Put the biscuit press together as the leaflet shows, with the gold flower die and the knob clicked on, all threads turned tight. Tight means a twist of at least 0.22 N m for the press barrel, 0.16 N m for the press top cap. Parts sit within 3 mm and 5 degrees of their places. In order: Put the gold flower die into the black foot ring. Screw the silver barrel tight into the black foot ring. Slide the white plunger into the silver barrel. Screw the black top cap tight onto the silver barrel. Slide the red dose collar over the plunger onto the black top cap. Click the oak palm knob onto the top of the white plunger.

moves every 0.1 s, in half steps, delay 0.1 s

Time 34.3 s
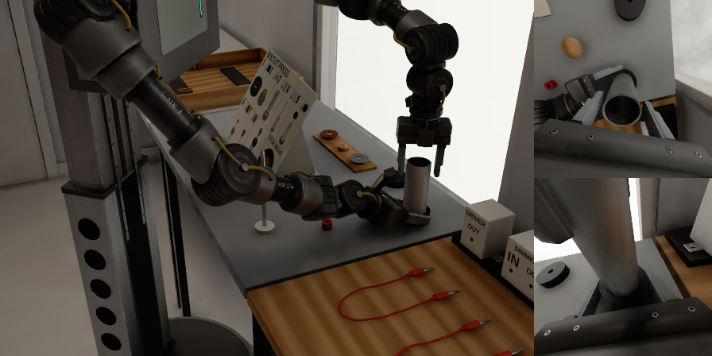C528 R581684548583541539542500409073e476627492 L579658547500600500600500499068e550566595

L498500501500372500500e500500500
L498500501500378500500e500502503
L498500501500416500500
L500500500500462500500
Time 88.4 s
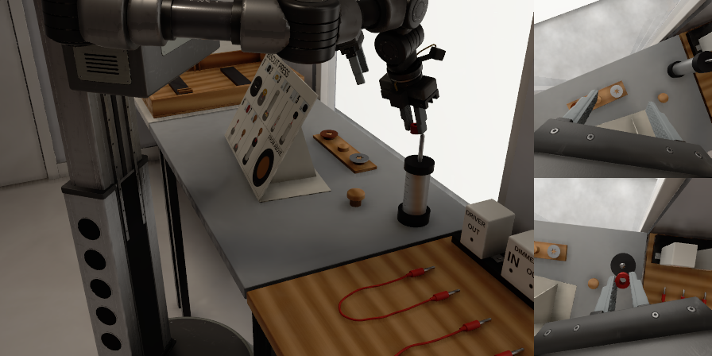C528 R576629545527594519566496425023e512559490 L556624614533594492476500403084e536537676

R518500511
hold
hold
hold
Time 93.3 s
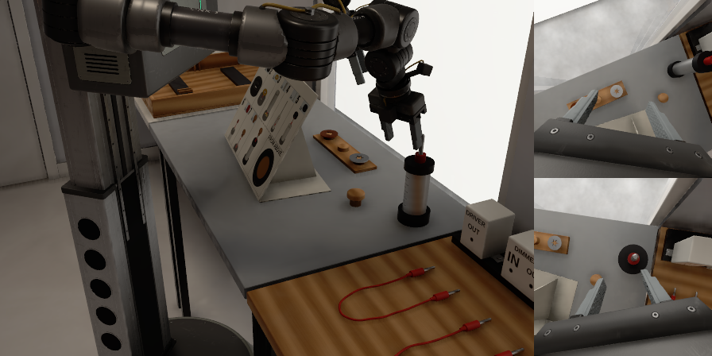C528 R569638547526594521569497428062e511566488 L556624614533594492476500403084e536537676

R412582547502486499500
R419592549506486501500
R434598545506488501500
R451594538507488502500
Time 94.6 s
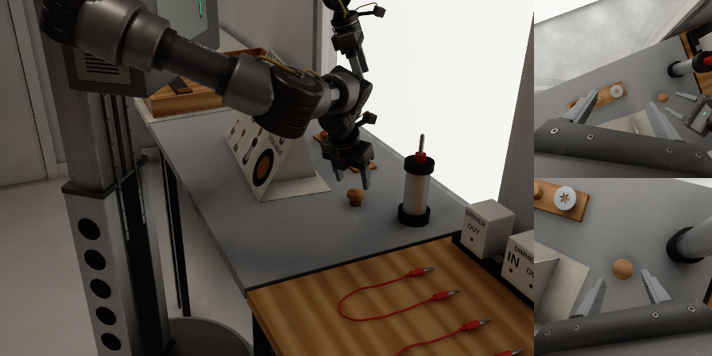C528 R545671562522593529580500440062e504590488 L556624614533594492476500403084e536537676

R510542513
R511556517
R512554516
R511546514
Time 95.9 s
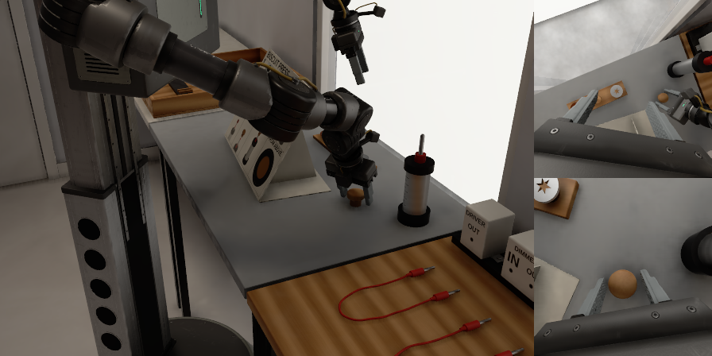C528 R549685566522593529580500440052e502597498 L556624614533594492476500403084e536537676

R499500498500500500460
R499500498500500500490
R499500498500500500490
R500484500500500500490
R500458500
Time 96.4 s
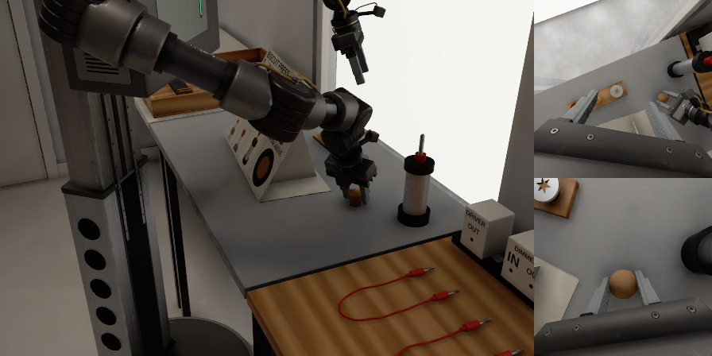C528 R548685566522593529580500440042e502597498 L556624614533594492476500403084e536537676

R505424496500504500500
R510394490500512500500
R517374479499520498500
R527368472497524500500
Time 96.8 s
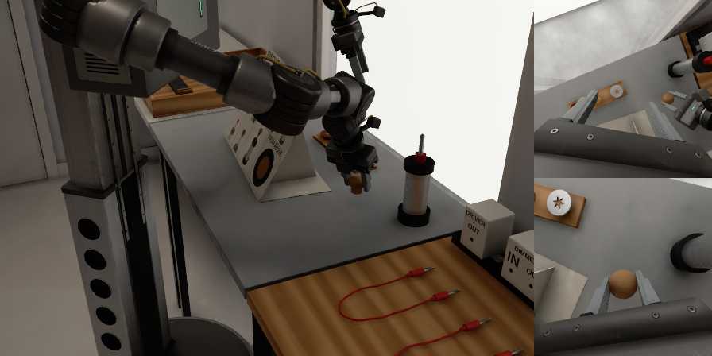C528 R549673566523593528578500437042e504591494 L556624614533594492476500403084e536537676

R538370464497530500500
R550374460498536501500
R562382455500542500500
R575392453501548502500e519410508
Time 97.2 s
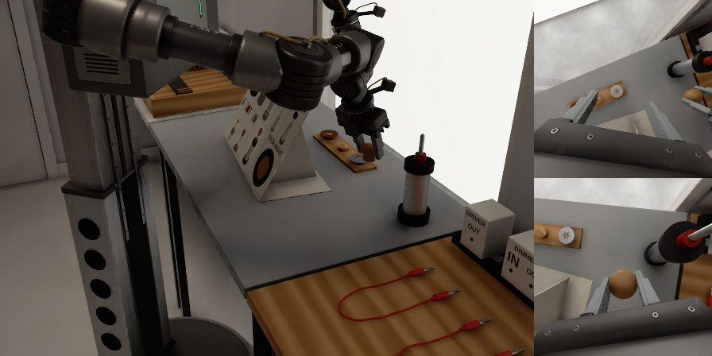C528 R556648559529593523565498424042e509577490 L556624614533594492476500403084e536537676

R585406453503552500500e517404519
R593424457503554500500e514414537
R585450466502548499500e509444551
R569474475500542500500
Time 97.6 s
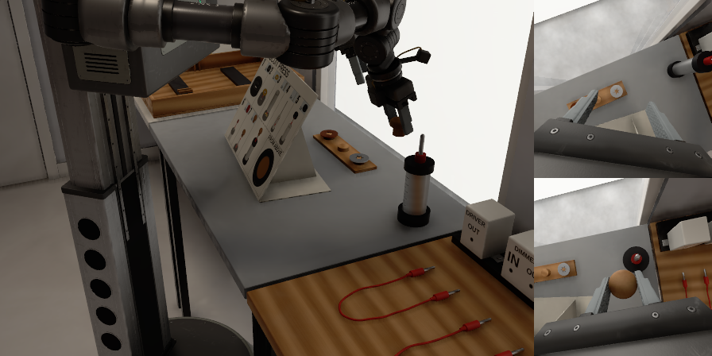C528 R571630551534593514537500407042e512560493 L556624614533594492476500403084e537537676

R545490486499530498500
R521498494
hold
R500500497
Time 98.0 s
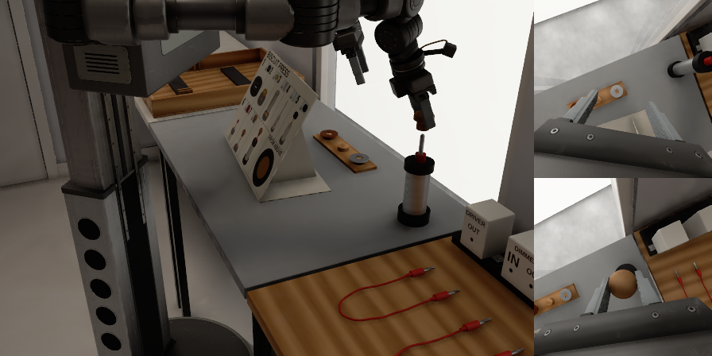C528 R581627548536593506517500401042e512556501 L556624615533594492476500403084e537537676

hold
R499502498
R500508500
R499516498501500502500
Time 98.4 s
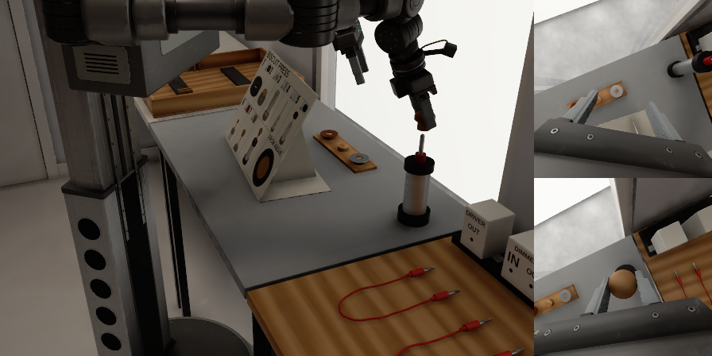C528 R581627547537593506517500401042e512556501 L556624614533594492476500403084e537537676

R499524498
R499526498
R500524500
R500520500
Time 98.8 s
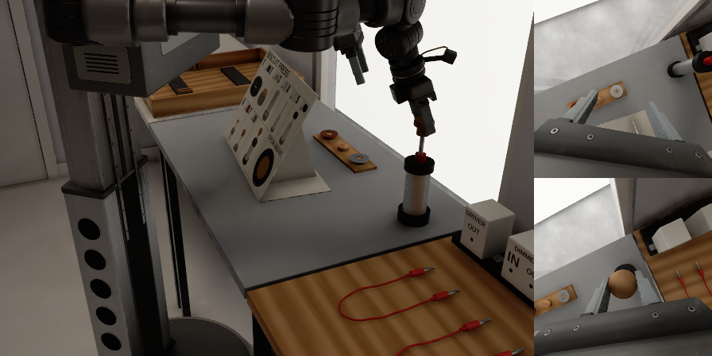C528 R581631547536593507517501401042e512559501 L556624614533594492476500403084e537537676

R500512500
R499506498
hold
hold
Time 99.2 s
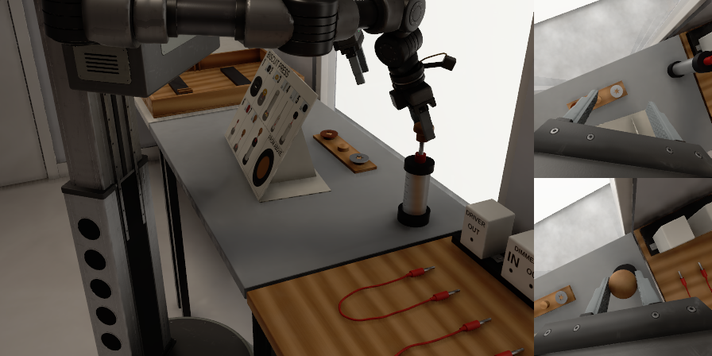C528 R581633547536593507517500401042e512560502 L556624614533594492476500403084e537537676

R500502500
R500506500
R498508501
R498508501
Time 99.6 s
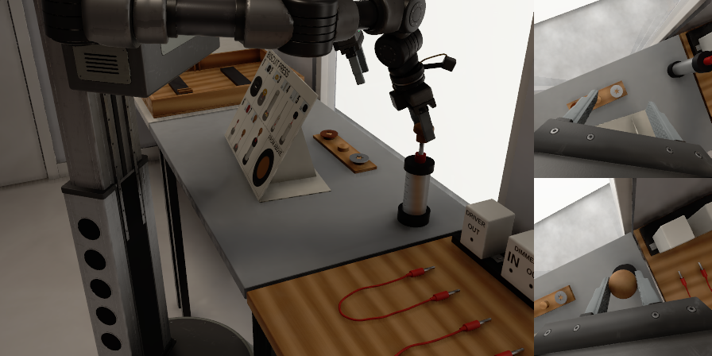C528 R581634547536593507517501401042e512561502 L556624614533594492476500403084e537537676

R499510498
R500514497
R500516497
R500518497
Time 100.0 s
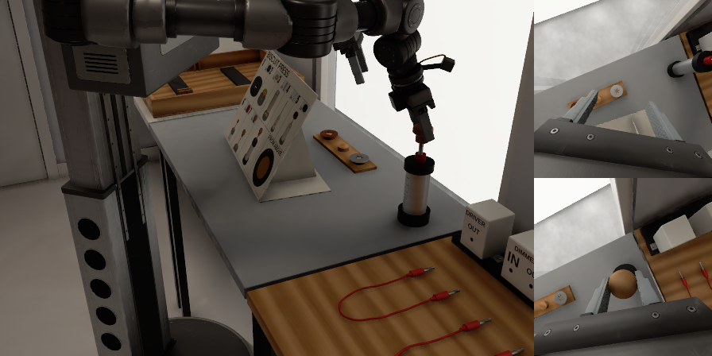C528 R581634547536593507517501401042e512561501 L556624614533594492476500403084e537537676

hold
hold
hold
R504502499500500500500
hold
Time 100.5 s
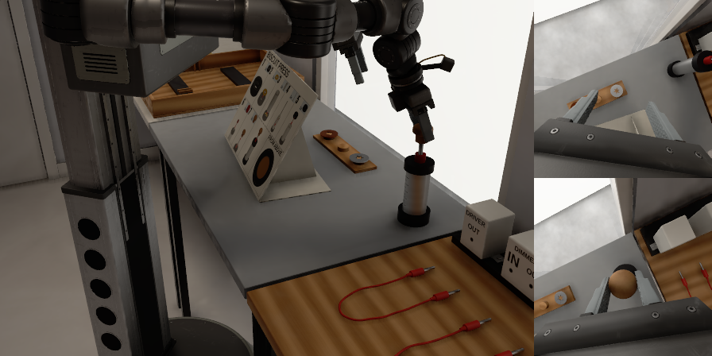C528 R581634547537593507517500401042e512561501 L556624614533594492476500403084e537537676

hold
hold
hold
hold
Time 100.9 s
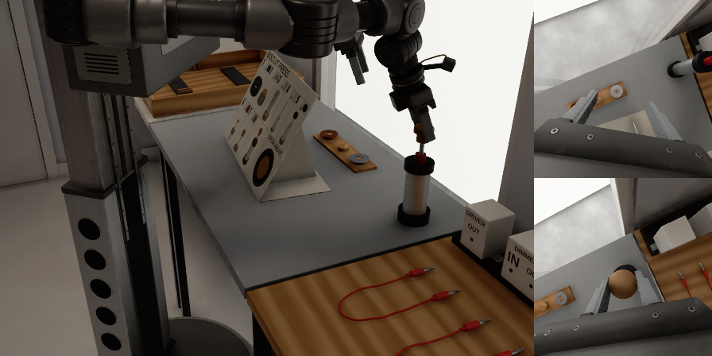C528 R581634547537593507517501401042e512561501 L556624614533594492476500403084e537537676

R500500500
hold
hold
hold
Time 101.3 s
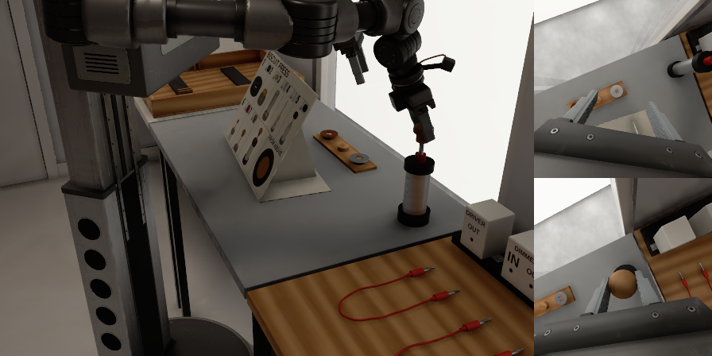C528 R581634547537593507517500401042e512561501 L556624614533594492476500403084e537537676

R499502498500500500520
R499510498
R498516497
R499516498500500503500
hold
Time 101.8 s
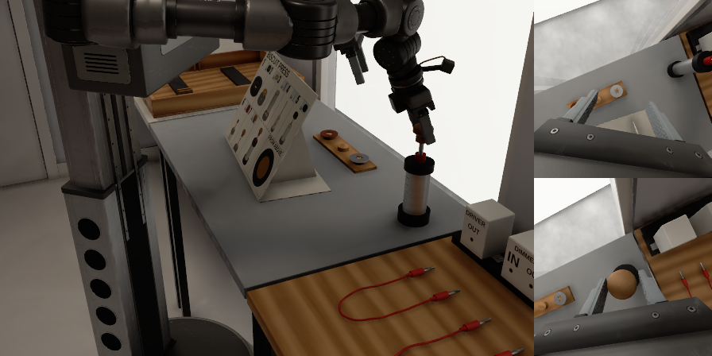C528 R581636547537593507517500401061e512562501 L556624614533594492476500403084e537537676

R500500500
hold
R497498500
R494490499
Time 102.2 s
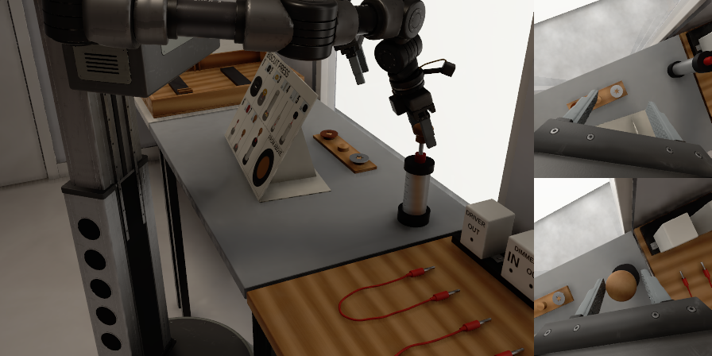C528 R581637547536593507517500401062e512562502 L556624614533594492476500403084e537537676

R488468497
R481452495
R477448493500498500500
R463460488500492500500
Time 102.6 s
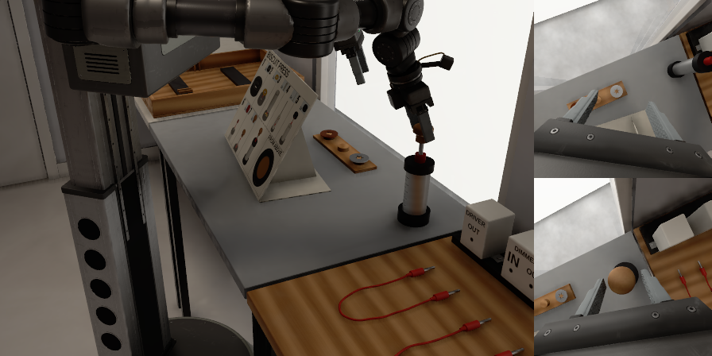C528 R579632547536593507517500401062e512560499 L556624614533594492476500403084e537537676

R440476478500482500500e496472422
R412492467498474501500e493456402
R390498461498468504500e485450398
R388498462499470506500e484468409
